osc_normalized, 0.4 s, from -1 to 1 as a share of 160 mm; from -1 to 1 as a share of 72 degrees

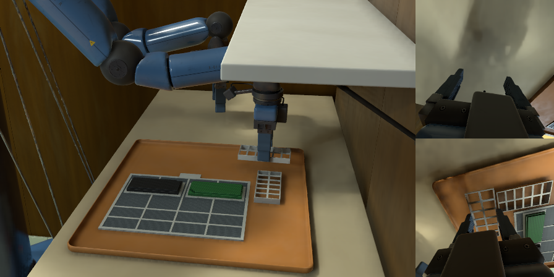R 631 -266 54, 1 2 -100, -26 -96 -2, 54. L 550 55 58, 0 0 -100, 0 -100 0, 94. Base. Camera 428 -1269 546, 6 91 -42, 100 -7 0

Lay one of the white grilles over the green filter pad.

[-0.436, -0.413, 0.006, 0.014, -0.012, 0.027, -0.07, 0.000, 0.000, 0.000, 0.000, 0.000, 0.000, -1.00, 0.000, 0.000, 0.000]
